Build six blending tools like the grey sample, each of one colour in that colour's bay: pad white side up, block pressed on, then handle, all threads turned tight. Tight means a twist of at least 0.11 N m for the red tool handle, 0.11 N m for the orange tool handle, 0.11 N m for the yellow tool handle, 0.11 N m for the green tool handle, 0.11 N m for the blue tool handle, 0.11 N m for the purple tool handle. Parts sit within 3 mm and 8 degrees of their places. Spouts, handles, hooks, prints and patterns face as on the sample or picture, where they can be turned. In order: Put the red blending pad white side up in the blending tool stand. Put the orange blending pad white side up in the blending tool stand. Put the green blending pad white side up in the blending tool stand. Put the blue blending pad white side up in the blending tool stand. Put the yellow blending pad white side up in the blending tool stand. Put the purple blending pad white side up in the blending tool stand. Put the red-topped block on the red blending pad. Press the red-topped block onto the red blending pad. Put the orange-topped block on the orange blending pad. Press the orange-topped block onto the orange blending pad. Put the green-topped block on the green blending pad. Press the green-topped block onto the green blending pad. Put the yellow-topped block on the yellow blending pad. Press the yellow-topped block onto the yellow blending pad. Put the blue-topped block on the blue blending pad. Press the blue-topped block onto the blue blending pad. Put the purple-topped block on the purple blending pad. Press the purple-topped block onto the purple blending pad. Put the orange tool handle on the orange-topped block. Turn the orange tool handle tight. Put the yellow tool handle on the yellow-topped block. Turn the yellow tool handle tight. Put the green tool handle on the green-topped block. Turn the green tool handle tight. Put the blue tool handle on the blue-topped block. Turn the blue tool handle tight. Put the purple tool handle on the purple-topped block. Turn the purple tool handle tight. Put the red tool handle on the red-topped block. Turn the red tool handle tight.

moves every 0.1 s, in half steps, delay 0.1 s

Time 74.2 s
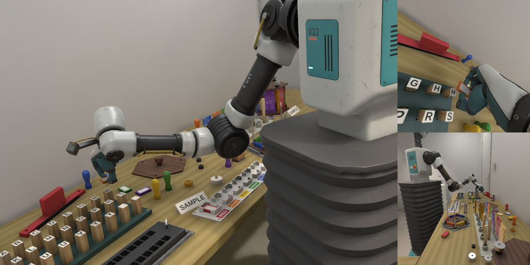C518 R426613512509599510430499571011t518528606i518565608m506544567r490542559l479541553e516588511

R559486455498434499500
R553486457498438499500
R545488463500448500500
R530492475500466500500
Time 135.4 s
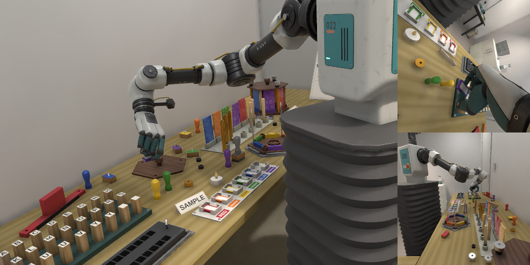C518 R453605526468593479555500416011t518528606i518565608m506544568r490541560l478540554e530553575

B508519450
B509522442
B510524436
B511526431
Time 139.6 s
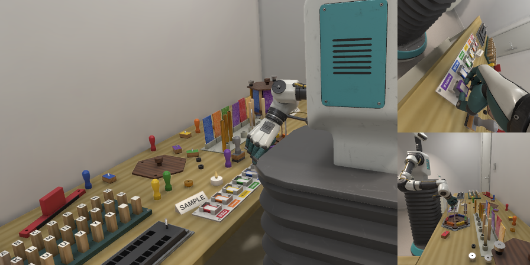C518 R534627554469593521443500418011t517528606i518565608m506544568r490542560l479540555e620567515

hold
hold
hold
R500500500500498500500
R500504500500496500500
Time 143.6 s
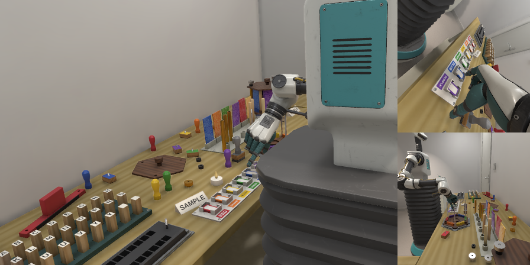C518 R534622554469593521444500417072t515488623i515606624m506544574r490540566l479539560e621564517

R497446509501504498500t500511501i500488502
R490428533499516497500t500514500i500488501
R483422560497528497500t500512500i500489500
R480424580496536494500t500513500i500490499
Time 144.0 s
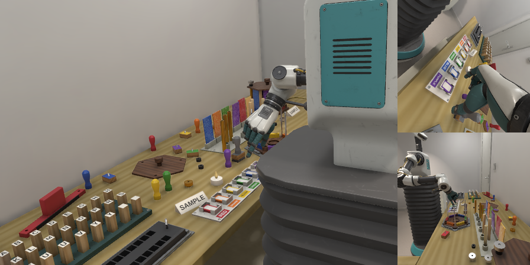C518 R533614558471593522440500420054t515500624i515594626m506544574r490540566l479539560e623557522

R480428586494542494500t500514500i500488500
R485430588494546494500t500513500i500488500
R492432588493546495500t500505500i500491500
R500430589493548495500t500502500i500496500m500500499r500500499l500500499
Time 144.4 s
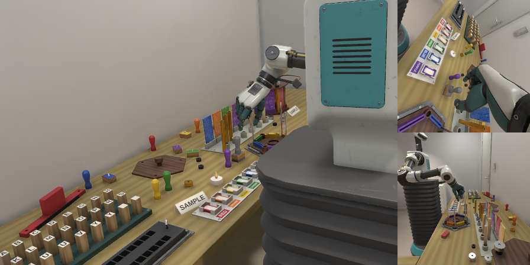C518 R530599576482595525419500441031t515516624i515580625m506544574r490540566l479539560e616555527

R507434587493552495500t500501500i500496500m499500500r499500500l501500500
R520452594491560495500t500502500i500496500
R532474594489566496500t500499500i500499500
R546488591488568498500t500505499i500495499m500500499r500500499l500500499
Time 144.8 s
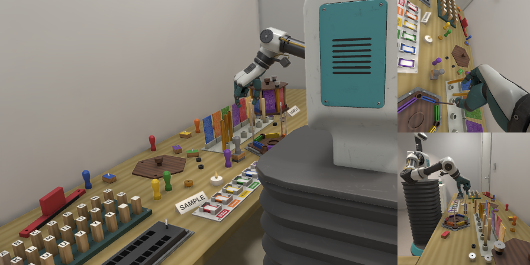C518 R534586598496598522402500482025t515519624i515574625m506544574r490540566l479539559e604553532

R562492584489568500500t500502500i500498500m501500500r501500500l500500501
R576494572489568502500t500504500i500496500r500500499l500500499
R592494563490570503500t500499500i500501500m500500501r500500501l500500501
R599502550490566503500t500500501
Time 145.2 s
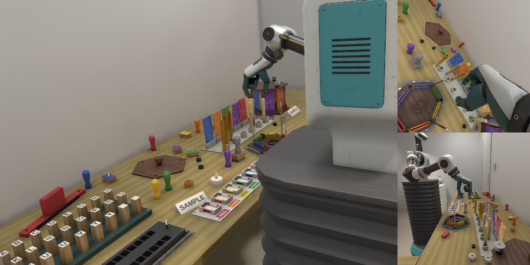C518 R548585615504599512405500531020t515522624i515571625m507544574r490540565l479539559e607549533

R601512538492560504500t500499500
R592540527492550504500
R581566516494542504500
R573580509496536505500
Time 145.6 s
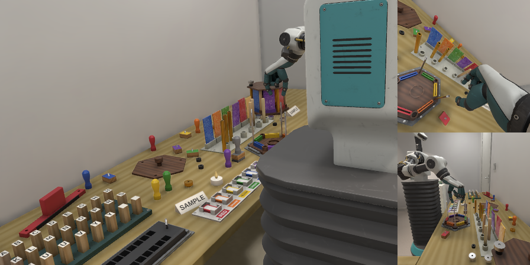C518 R568591623504600503425501566022t515521624i515573625m506544574r490540566l478539560e617544532

R572582507496532505500
R567584503499530504500
R556584499499524502500
R533570497499514502500
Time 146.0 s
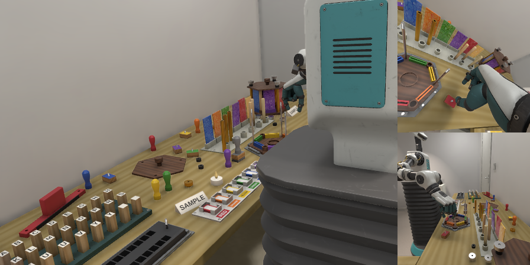C518 R582610624501600500442500582022t515521624i515573625m506544574r490540566l478539560e620549528

R511552498
R499528496
R498510495501500498500
hold
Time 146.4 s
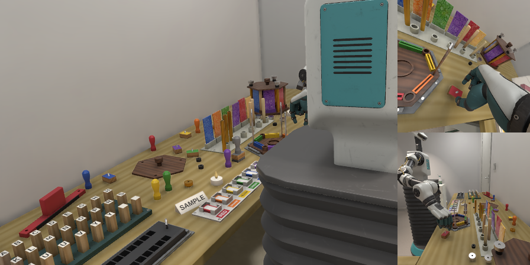C518 R585620624500600500446500584022t515521624i515573625m506544574r490540566l478539560e616553527

hold
hold
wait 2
R500494494
hold
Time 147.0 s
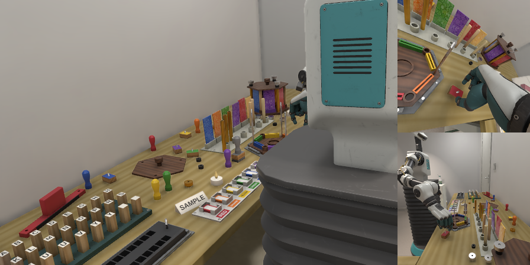C518 R585620624500600500446500584022t515521624i515573625m506544574r490540566l478539560e616554527

hold
hold
R501506496
R501516496
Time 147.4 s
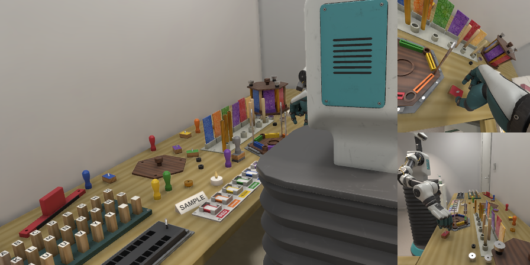C518 R586621624500600500446500584022t515521624i515573625m506544574r490540566l478539560e616554527

R501524496
R499524496
R499522496
R499518496
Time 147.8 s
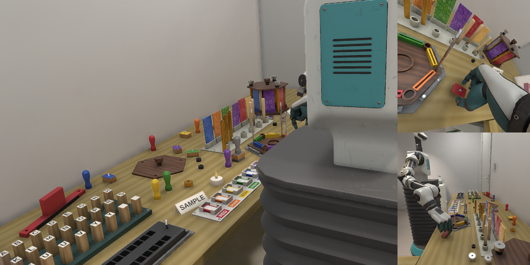C518 R586627624500600500446500584022t515521624i515573625m506544574r490540566l478539560e611557527

R499508496
hold
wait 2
Rt500505500i500497500
hold
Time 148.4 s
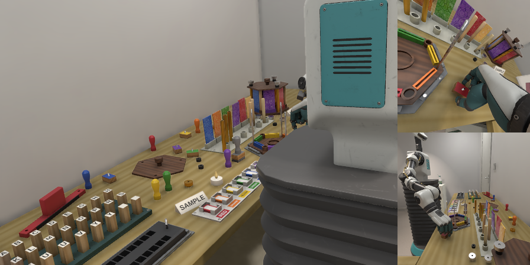C518 R586628624500600500446500584022t515521624i515573625m506544574r490540566l478539560e610558527

Ri500497500
Rt500504500i500497500
Ri500497500
Rt500503500i500497500
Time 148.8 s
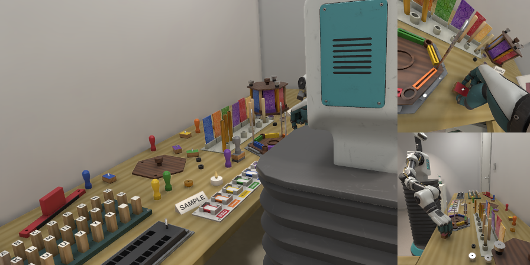C518 R586628624500600500446500584014t515527624i516569625m506543574r490540566l478539560e610558527

Rt499503500i499497500
Rt500503499l500500499
Rt501510497i501490497m500500498r500500497l500500498
Rt502517495i503483495m500500497l501500497
R499496496t502518494i503482494m500500497r500500497
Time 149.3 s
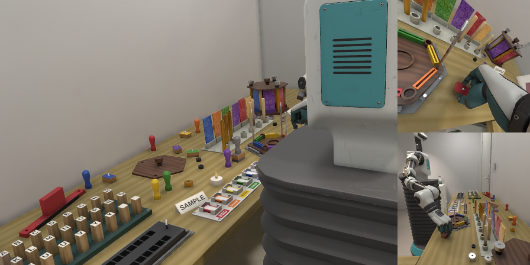C518 R586628624500600500446500584011t515529624i515568625m506543574r490540566l478539559e610558527

Rt502518494i503482494m500500497r500500497l501501497
Rm500500497r500500497
Rm500500497r500500497l501500498
Rm500500497r500500497l500500498
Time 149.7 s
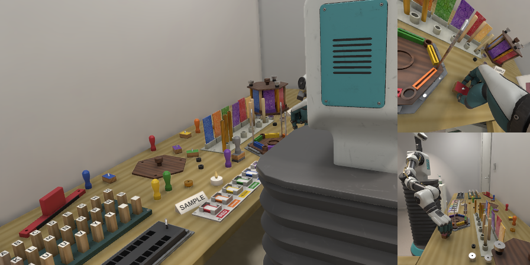C518 R586628624500600500446500584010t515530624i517567625m506544569r490540561l479540555e610558528

R499480496
R499456496m500500497r500501497l500500498
R493426495500496500500
R480402495500492500500m500500497l500501498
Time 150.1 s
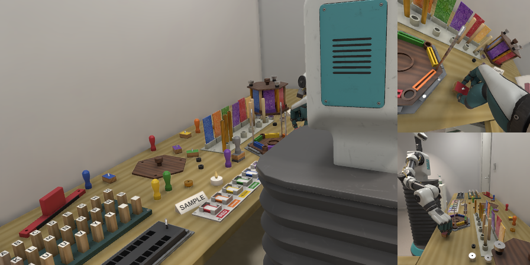C518 R586623624501600500446500584010t515530624i517567625m506544566r490540558l479540553e616554527

R469388493500486500500
R462384493499484502500m500501498r500501499
R460386492499482502500
R458388492500482500500
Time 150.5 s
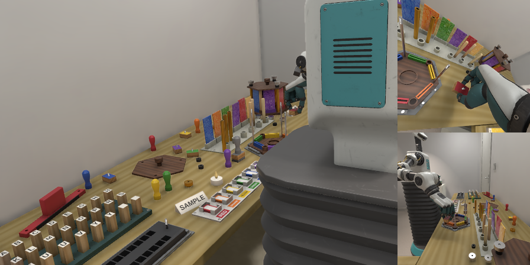C518 R579601624500600500437500578010t515530624i517567625m506544563r490541557l478541552e623541530

R446402489500474500500r499501499l500501499
R427430485500464500500
R409462476499452502500
R395480467500440500500
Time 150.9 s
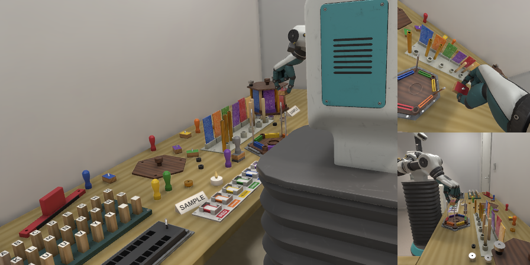C518 R569585622500600500425500566010t515530624i517567625m506545563r490542556l478542551e618540533

R395490454500434500500
R400492441500430500500
R415492429500428500500
R433494419500428500500
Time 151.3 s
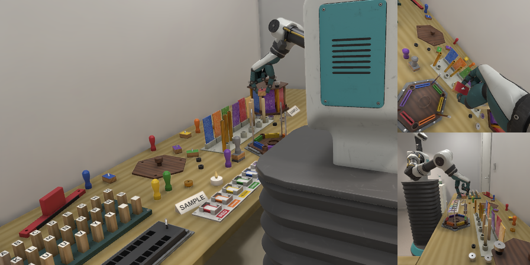C518 R545582612500600500402500519010t515530624i517567625m506545563r490542556l478542551e595548536

R450498408500428500500
R467508401500430500500
R481528400498436499500t503518495r500501500
R493554406498444499500
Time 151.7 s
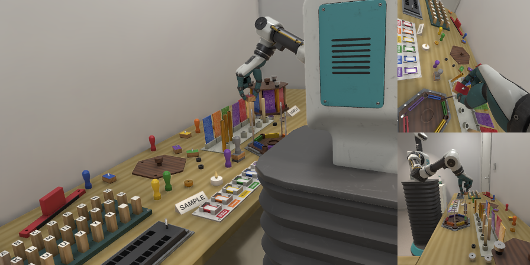C518 R534584594500600501405500467010t515530624i517567625m506545563r490542556l478542551e592552534

R501574413498452499500
R508582413497456501500
R514580414499458502500
R520576414500458500500
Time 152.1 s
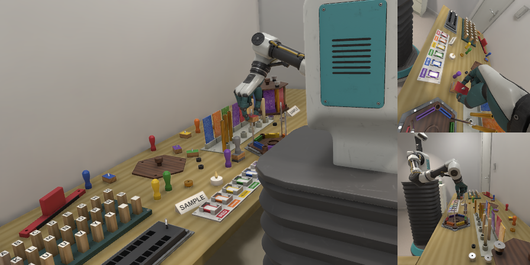C518 R535599576500600500422500437010t516530624i517567625m506545563r490543556l478542551e598561528

R521568418500462500500
R519558428498468499500
R516540448498478499500
R508516473
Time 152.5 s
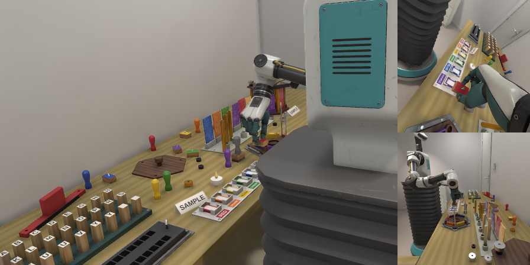C518 R538612562500600500440500420010t516530624i517567625m506545563r490543556l478542551e602567523

R501502492500498500500
hold
hold
hold
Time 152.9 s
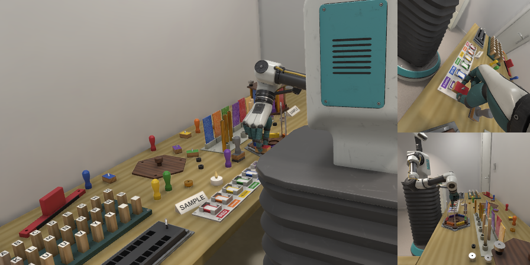C518 R539615558500600500443500418010t516530624i517567625m506545563r490543556l478542551e603568522

R501496498
R502496501
hold
hold
R499498497
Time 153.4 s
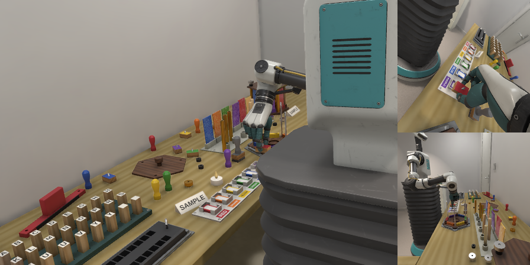C518 R539615559500600500443500418010t516530624i517567625m506545563r490543556l478542551e603568522

hold
hold
B500505500
B500515500
B500527500
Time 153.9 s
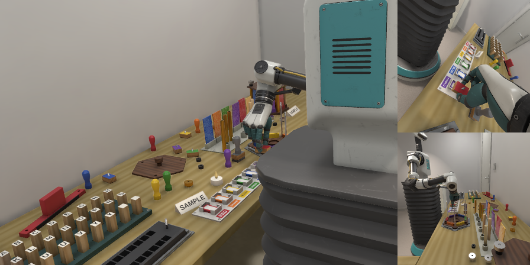C518 R538616558500600499443499418010t516530624i517567625m506545563r490543556l478542551e601568520

R495492490 B500537500
B500548500
B500556501
B501561501
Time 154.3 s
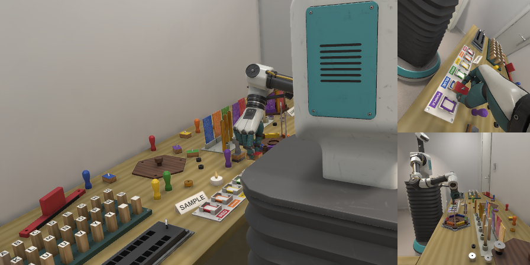C518 R527615541500600500443500418010t516530624i517567625m506545563r490543556l478542551e591568504

B501566501
B500568500
B500567500
B500566500
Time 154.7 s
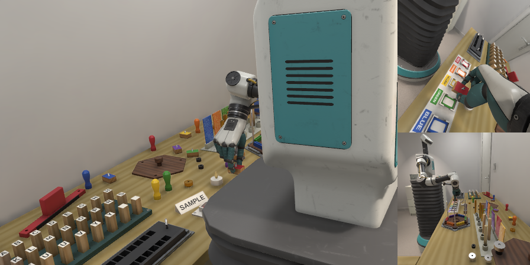C518 R510615518500600500443500418010t516530624i517567625m506545563r490543556l478542551e574568481

B500561501
B500555501
B500546500
B500537500
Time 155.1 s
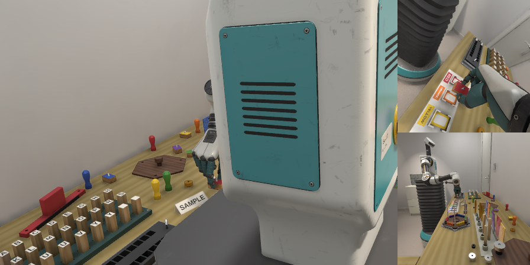C518 R497615498500600500443500418010t516530624i517567625m506545563r490543556l478542551e560568462

B500526500
B500514500
hold
hold
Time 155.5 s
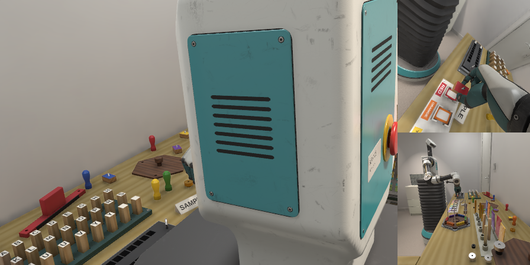C518 R492615492500600500443500418010t516530624i517567625m506545563r490543556l478542551e556568456

hold
hold
hold
hold
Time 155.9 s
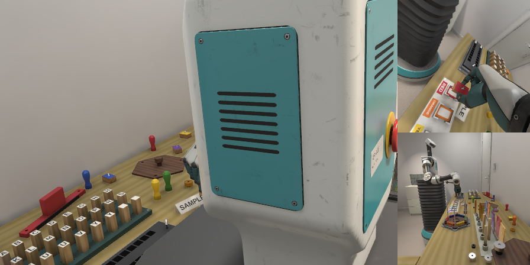C518 R493615492500600500443500418010t516530624i517567625m506545563r490543556l478542551e557568456

hold
hold
hold
hold
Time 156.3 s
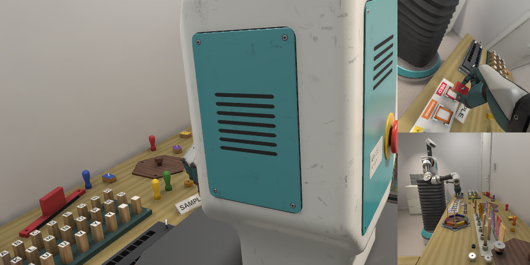C518 R493615492500600500443500418010t516530624i517567625m506545563r490543556l478542551e556568456

R503508497
R507518498
R505522498
R503516497
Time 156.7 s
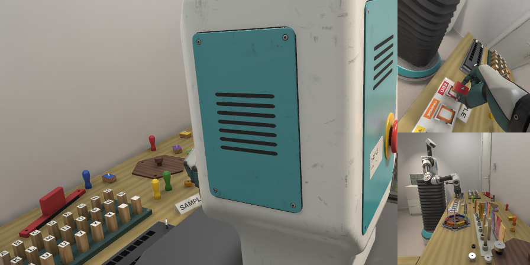C518 R494619492500600500443500418010t516530624i517567625m506545563r490543556l478542551e556569455

R499508497
R499504497
hold
hold
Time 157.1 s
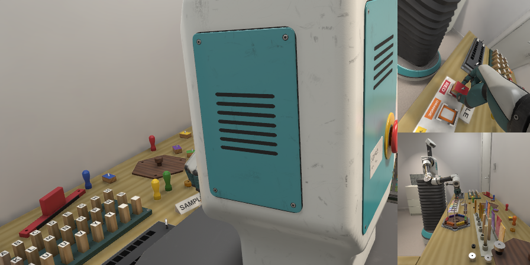C518 R494621492500600500443500418010t516530624i517567625m506545563r490543556l478542551e556570454

hold
R499500502500502500500
R497504503500504500500
R497504503
R498504499
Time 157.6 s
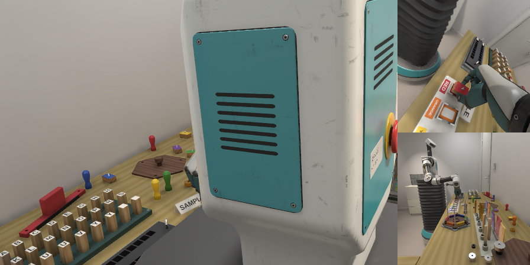C518 R493622493500600500442500419010t516530624i517567625m506545563r490543556l478542551e555570454

R501508498
R501510498
R499510497
R499506497
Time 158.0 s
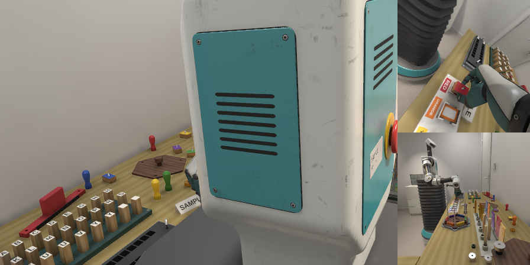C518 R493624493500600500442500419010t516530624i517567625m506545563r490543556l478542551e553571453

R499502497
hold
hold
hold
R501496498500502500500t501509498i500491498
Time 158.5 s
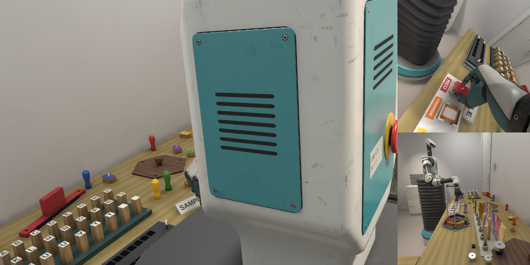C518 R493625493500600500442500419010t516530624i517567625m506545563r490543556l478542551e553571453

R501496498500504500500t499500500i500499500
Rt500498500i500502500
R501494498t500496500i501504500
R499488496500498500500t501496500i501504500
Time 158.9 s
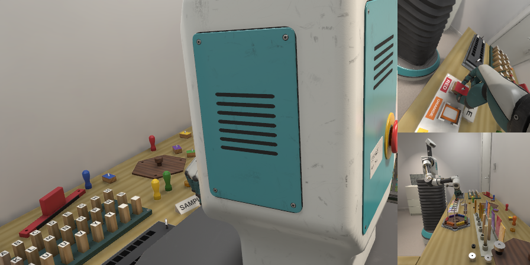C518 R493625493500600500441500420015t516527624i517569625m506545563r490543556l478542551e554571453

R500484494500496500500t500496500i500503500m500500501
R500482494t500495500i499501500m500499505r500499502l500499501
R499482496t499496500i498501500m500500506r500498506l501498505
R501486498m500500506r500499505l501498504
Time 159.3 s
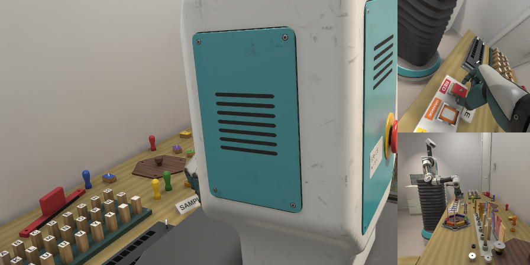C518 R493622493500600500442500419021t516522624i516572625m506544567r490542558l478541552e555570454

R501492498m500500506r500497504l501499506
Rm500499505r500498504
Rm500500502l500499504
Rt500506500i500495500m500500502r500501503
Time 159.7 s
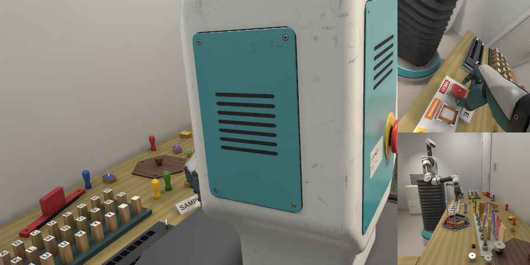C518 R493621493500600499442499419022t515521624i515573625m506543573r490539564l478539558e555570454

Rt499512500i500489500r500501502
Rt499512500i500489500
Rt500501500i500498500
Rt501507498i501493498m500500499r500500499l501501499
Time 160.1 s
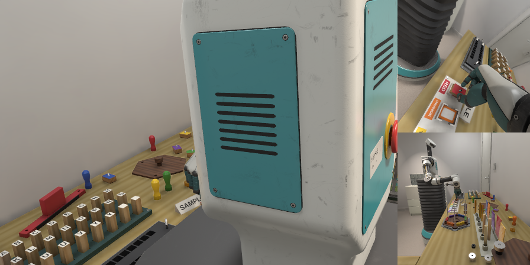C518 R493621493500600499442499419007t515531624i515563625m506543574r490540566l478539559e555570454

Rt500502499i500497499m500500501r500500501l501500500
Rt501510498i501490498m500500498r500500499l501501499
Rt501514496i502486496m500500497r500500497l500500497
Rt502516494i503485494r500500497l501500497
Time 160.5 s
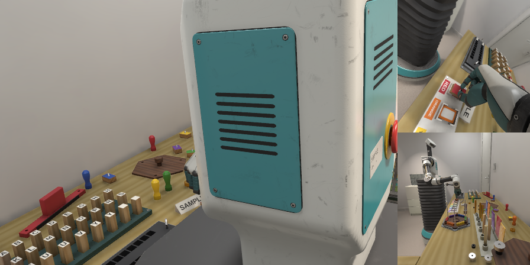C518 R493621493500600499442499419000t516539623i517554623m506544572r490540564l479539558e555570454

Rt499497501i499504501m500500502r500500501l500500501
R501504498t500499501i500502501m500500501r500500501l500500501
R499510497m500500499r500501500
R499512497t500502500i500497500r500501498l500500498
